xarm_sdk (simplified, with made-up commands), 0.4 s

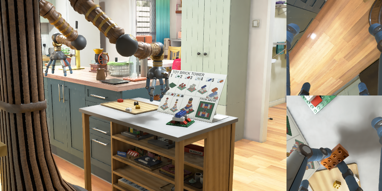R 593 -365 135, 0 1 -100, -52 85 1, 25, tips 0 -22 178, 115 0 177, 0 23 178, -116 0 177. L 454 674 188, 0 0 -100, 0 -100 0, 195, tips 0 110 179, 110 0 179, 0 -110 179, -110 0 179. Base. Camera -770 -1884 529, 62 76 -19, 77 -64 0
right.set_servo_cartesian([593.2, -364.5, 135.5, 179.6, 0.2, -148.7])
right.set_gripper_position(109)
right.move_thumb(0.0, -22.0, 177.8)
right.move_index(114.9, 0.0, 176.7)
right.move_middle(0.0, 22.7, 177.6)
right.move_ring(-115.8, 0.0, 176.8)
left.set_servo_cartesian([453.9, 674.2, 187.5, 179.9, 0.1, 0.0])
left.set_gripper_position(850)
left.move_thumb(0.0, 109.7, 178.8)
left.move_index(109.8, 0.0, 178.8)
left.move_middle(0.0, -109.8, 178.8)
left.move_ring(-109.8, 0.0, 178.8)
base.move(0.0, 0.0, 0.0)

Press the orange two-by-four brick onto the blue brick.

right.set_servo_cartesian([598.6, -487.0, 134.6, 180.2, 0.2, -153.3])
right.set_gripper_position(44)
right.move_thumb(0.0, -3.1, 167.1)
right.move_index(115.0, 0.0, 176.6)
right.move_middle(0.0, -5.5, 160.8)
right.move_ring(-115.8, 0.0, 176.7)
left.set_servo_cartesian([453.8, 673.9, 187.8, 180.0, 0.1, 0.0])
base.move(0.0, 0.2, 0.0)
